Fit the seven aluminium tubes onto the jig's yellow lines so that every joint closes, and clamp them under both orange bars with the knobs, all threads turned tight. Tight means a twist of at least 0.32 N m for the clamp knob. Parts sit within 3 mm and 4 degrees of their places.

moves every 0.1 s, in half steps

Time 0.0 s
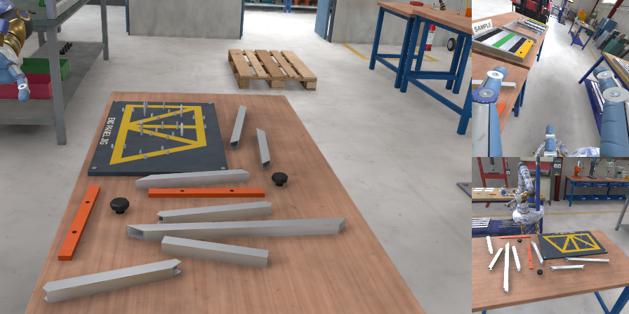C525 R389577462506537407401516500142t500418647i571541647m429541647e322508497

hold
B501500502
B502500507
B505499515
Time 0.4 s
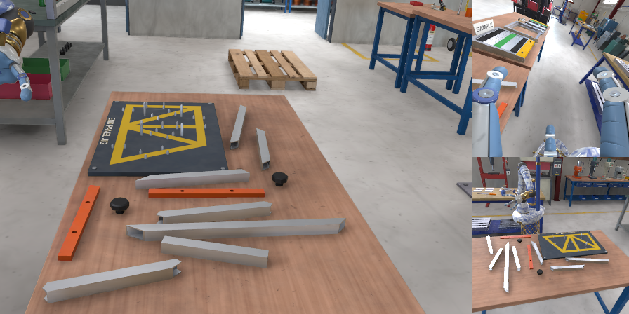C525 R390577464508537407401516498142t500418647i571541647m429541647e322508498

B507499523
B510499530
B512499537
B514499543
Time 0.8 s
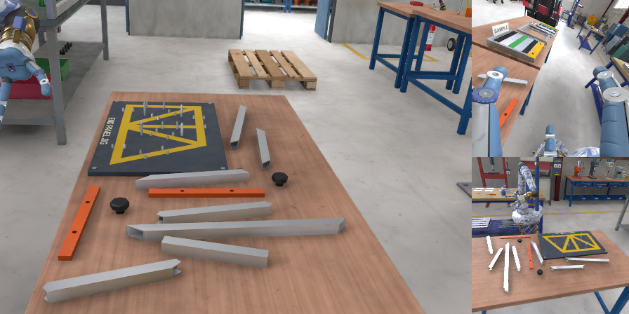C525 R397577471517537409402516488142t500418647i571541647m429541647e326508498

B516499549
B517498555
B519498561
B521499565
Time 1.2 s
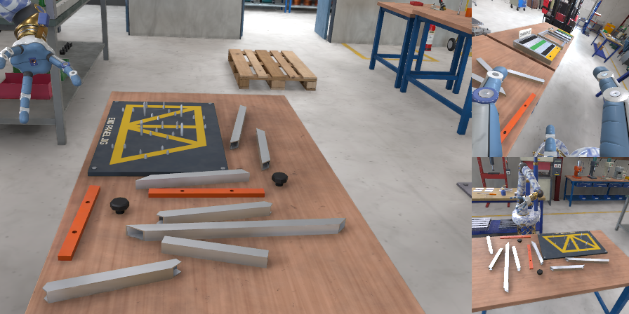C525 R407577486533537413406517471142t500418647i571541647m429541647e332508500

B523499570
B523498573
B524498576
B525499578
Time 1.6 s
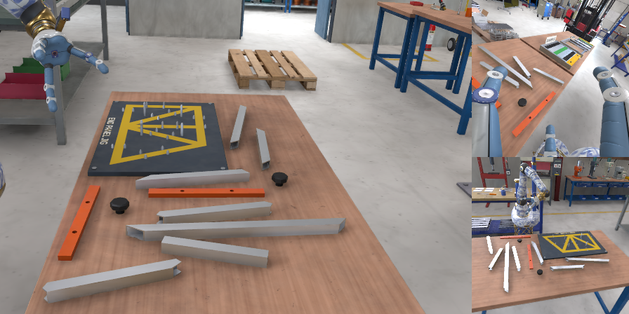C525 R416577508552537423415517450142t500418647i571541647m429541647e339508504

B526499581
B526498581
B526498582
B526499580
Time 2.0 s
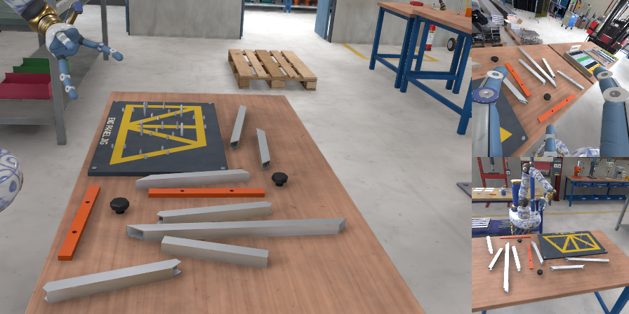C525 R420577534570537439430516431142t500418647i571541647m429541647e347508511

B526499580
B525498579
B524498575
B523498571
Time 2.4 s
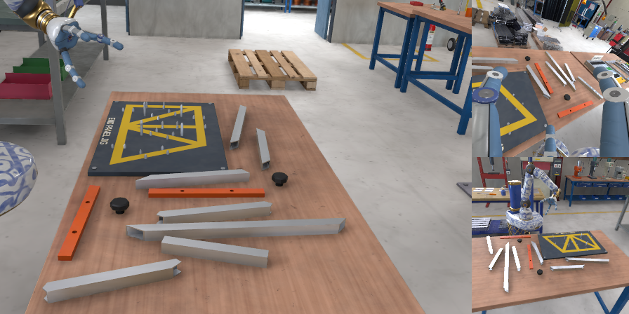C525 R417577559582537457449516416142t500418647i571541647m429541647e352508519

B522499568
B521499564
B519499559
B517498553
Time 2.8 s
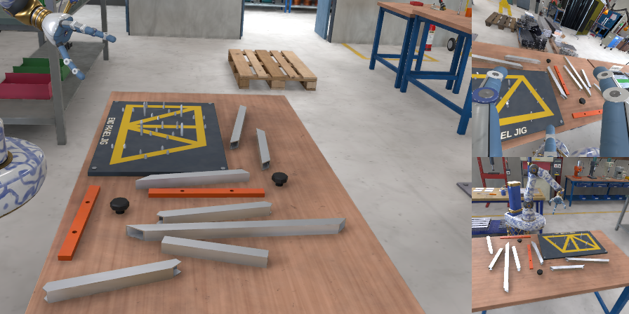C525 R412577576589537472464516408142t500418647i571541647m429541647e355508526

B515498548
B513499542
B511499534
B509499527
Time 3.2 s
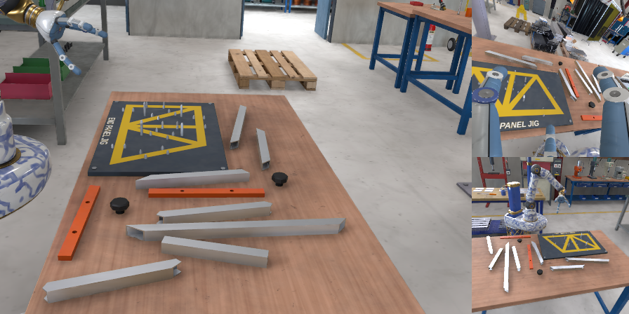C525 R405577589592537485477516404142t500418647i571541647m429541647e356508531

B506499520
B504500513
hold
hold
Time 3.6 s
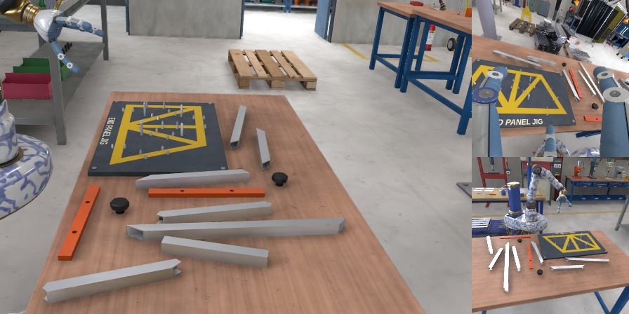C525 R404577592592537488480516403142t500418647i571541647m429541647e356508533

hold
hold
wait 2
R504500498500502500500
R512502497502508502500
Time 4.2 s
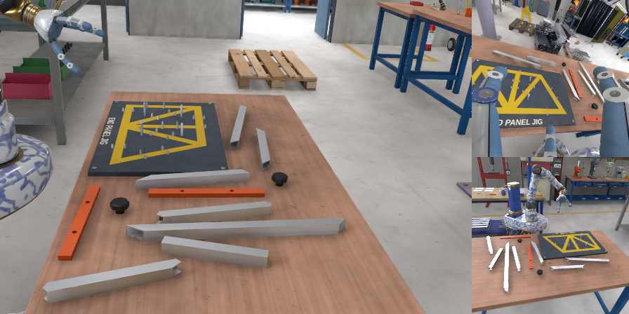C525 R404577592592537487480516403142t500418647i571541647m429541647e356508533

R520506497504514504500
R528508495506520506500
R536508490508524508500
R544510488508530508500e515506523
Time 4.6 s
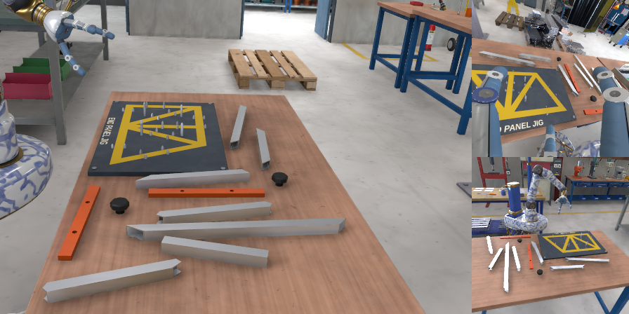C525 R410579590588542476465520408142t500418647i571541647m429541647e356508537

R551514486510536510500e521508529
R561518481514540509500e523508531
R569520477516544509500e529508533
R575522473519548511500e538512534
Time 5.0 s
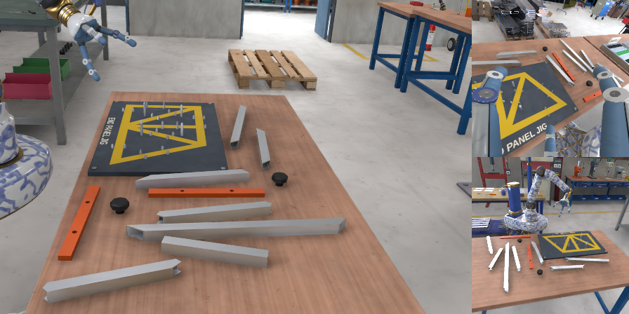C525 R421582586576550458441524423142t500418647i571541647m429541647e362510544

R581526466520552509500e545514532
R586528458522556509500e555516528
R592530452524558507500e565518521
R598530444526560505500e573520513
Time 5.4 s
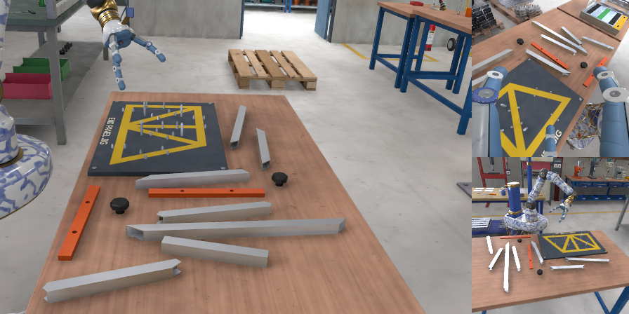C525 R438588577550563440414529458142t500418647i571541647m429541647e374514550

R603532433528562505500e580522502
R605534421530564503500e586524490
R604534409530564499500e587526478
R604532397530566497500e589528464
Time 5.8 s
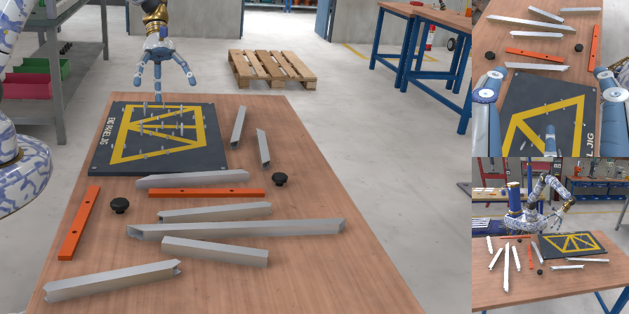C525 R460597561517577439405530511142t500418647i571541647m429541647e394520549

R599530388530564495500e586528452
R595530376530564493500e581528438
R586528366528562491500e573530429
R576526359526560489500e563530419
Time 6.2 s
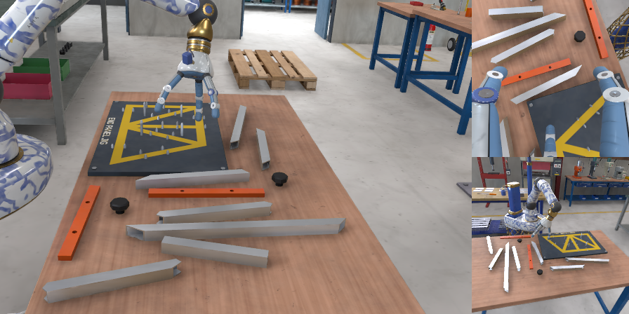C525 R482605531491590458429524566142t500418647i571541647m429541647e412527536

R568524353525558487500e554530412
R555522349523556485500e542528410
R542518352519552485500e530526411
R532516354517550485500e522526411
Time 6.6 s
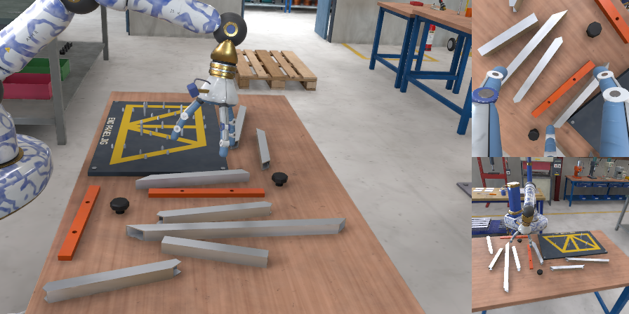C525 R494610499487597480466515593142t500418647i571541647m429541647e422534516

R522514361517546485500e512524415
R512510373513540485500e505522422
R505508384511536485500
R500506400509530488500
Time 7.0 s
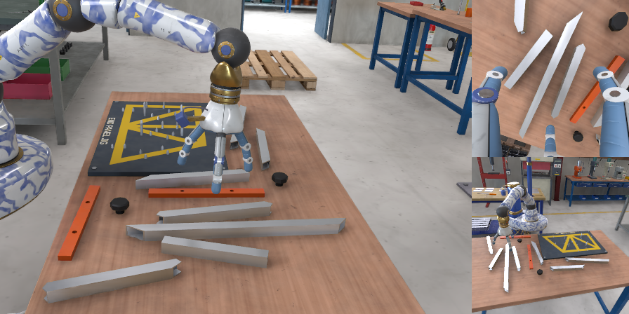C525 R497613470494600495499505600142t500418647i571541647m429541647e424540498

R496504416508524490500
R495504434506520492500
R496502452504514494500
R497500472502508496500
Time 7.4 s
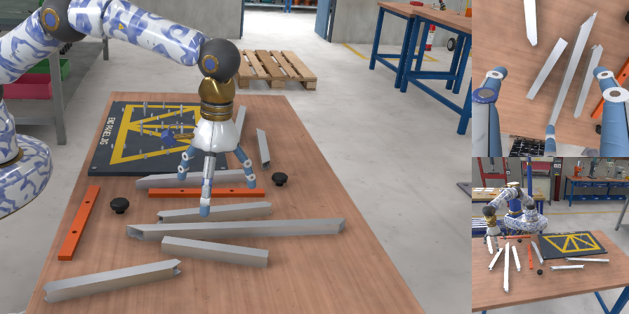C525 R496614455500600500515500599142t500418647i571541647m429541647e423543489

hold
hold
hold
R500500500
Rt500504500i496498500m504498500
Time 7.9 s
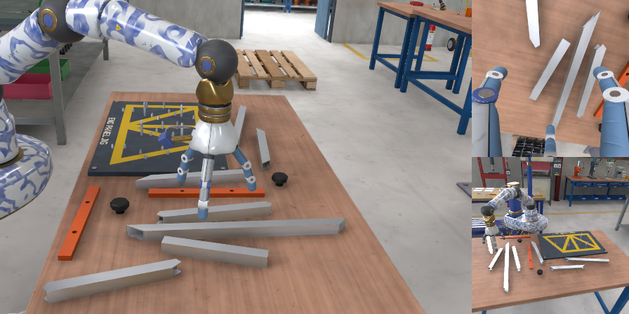C525 R496614454500600500517500599142t500418647i571541647m429541647e423543488

Rt500510500i492495500m509495500
Rt500512500i490494500m510494500
Rt500510500i491495500m509495500
Rt500507500i491495500m509495500
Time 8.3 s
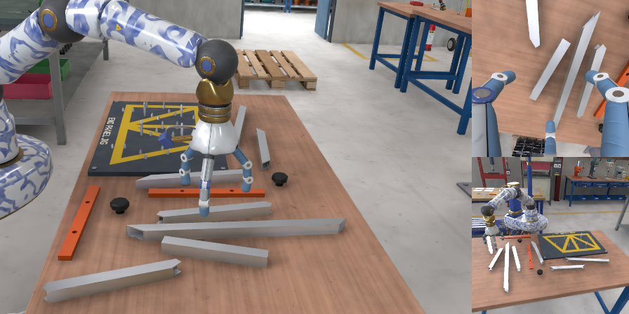C525 R496614454500600500516500599120t500432647i559534647m441534647e423543488

Rt500505500i491495500m509495500
Rt500505500i491495500m509495500
Rt500506500i491495500m509495500
Rt500507500i491495500m509494500
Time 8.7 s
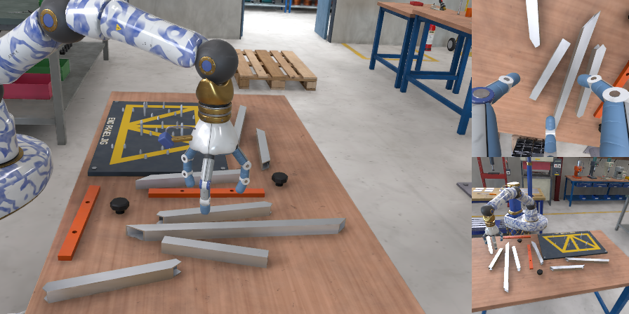C525 R496614454500600500516500599098t500439647i548528647m453528647e423543488

Rt500508500i490494500m510494500
Rt500508500i490494500m510494500
Rt500508500i490494500m510494500
Rt500508500i491495500m505497500
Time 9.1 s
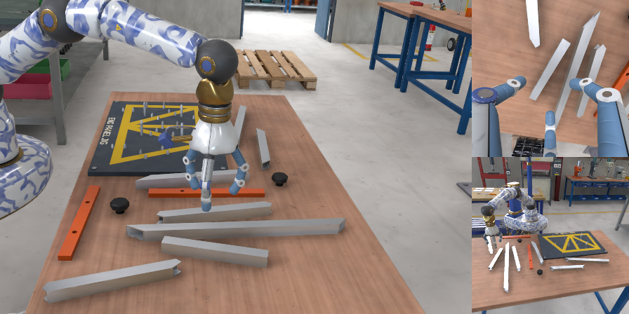C525 R496614454500600500516500599073t500450647i536521647m464520647e423543488

Rt500508500i495497500m505497500
Rt500512500i496498500m504498500
Rt500502499i496498499m504498499
Rt500512497i483490494m518490494
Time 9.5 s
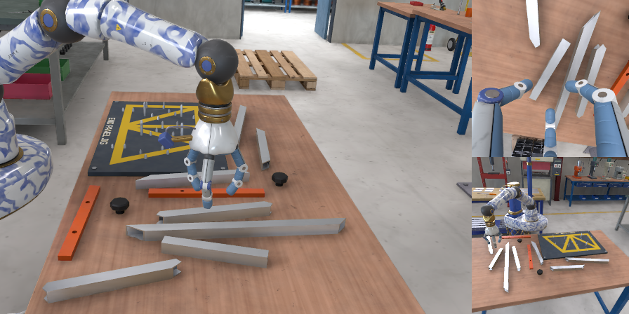C525 R496614454500600500516500599058t500459647i530517647m469518646e423543488

Rt500504500i500500499m501500500
Rt500509499i493496498m508495498
Rt500500501i508505502m492504502
R500506500
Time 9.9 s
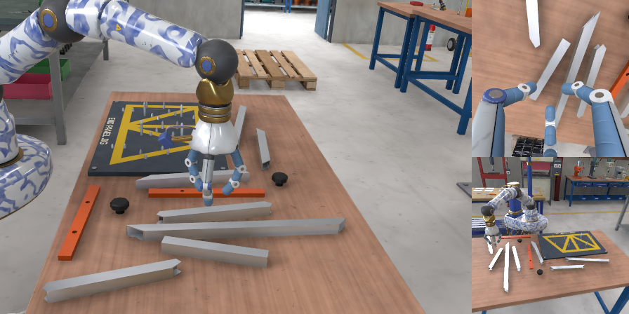C525 R496614454500600500516500599044t500467646i525514645m475514645e423543488

R498524500
R498542500
R500556500t500499500
R500562500498500500500
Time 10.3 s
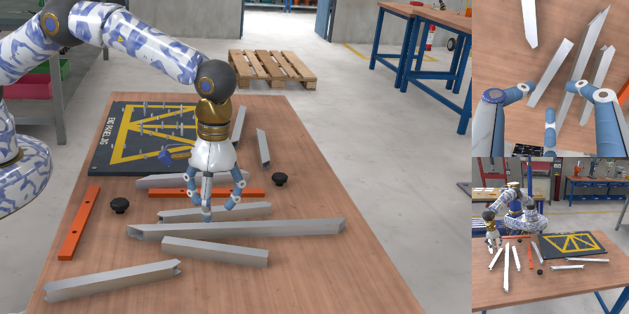C525 R496624454500600500516500599055t500464646i531518646m469517646e424544488

R500564500
R500562500
R500558500500498500500
R500548500
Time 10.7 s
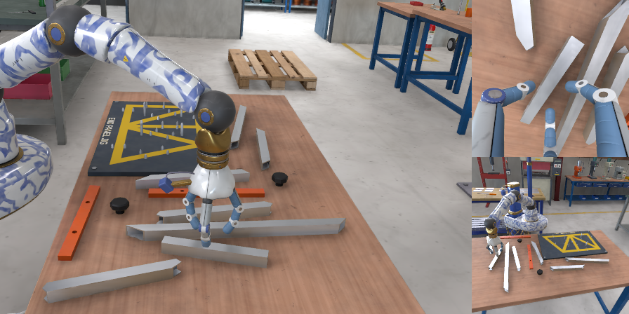C525 R496638454500600500515500599056t500464646i531518646m469518646e426548487

R500540500
R498534500
R498524500
R500514500
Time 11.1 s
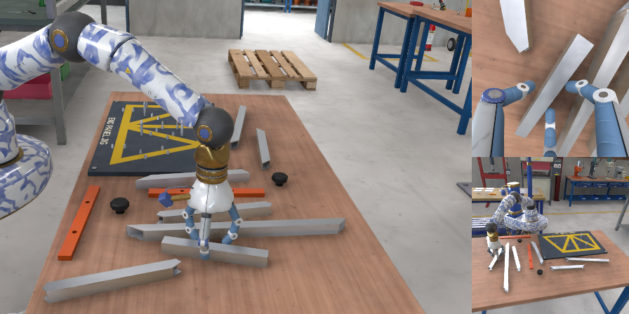C525 R496645454500600500515500599056t500464646i531518646m469518646e428551486

hold
hold
hold
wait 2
Rt500517500i489493500m511494500
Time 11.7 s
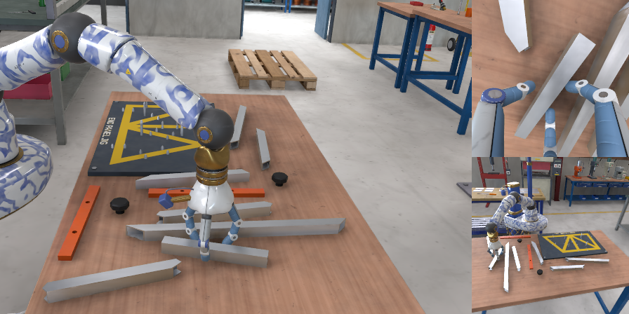C525 R496645454500600500515500599055t500465646i531518646m469517646e428552486

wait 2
Rt500507500i494497500m506497500
Rt500510498i491494499m509494498
Rt500514496i488491498m513491497
Rt500516494i486489496m515489495
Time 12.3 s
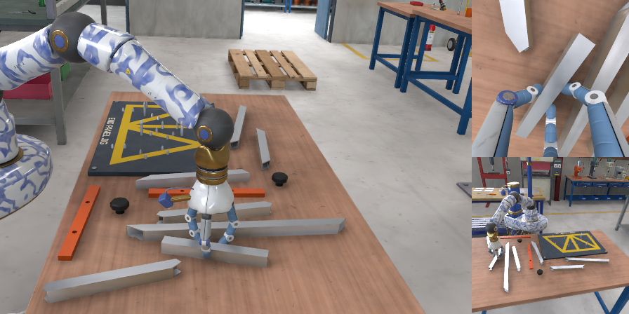C525 R496645454500600500515500599034t500478648i522514649m478514648e428551486

Rt500518492i484487493m516487493
Rt500520490i484486492m517486491
Rt500522487i486486492m516485491
hold
hold
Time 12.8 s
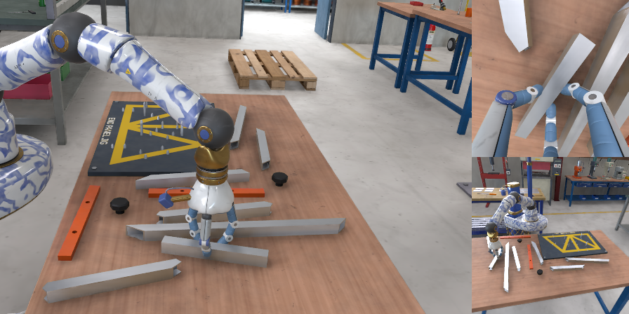C525 R496645454500600500515500599032t500479647i521514648m479514648e428552486

R498480500
R498456500
R500438504
R496432510
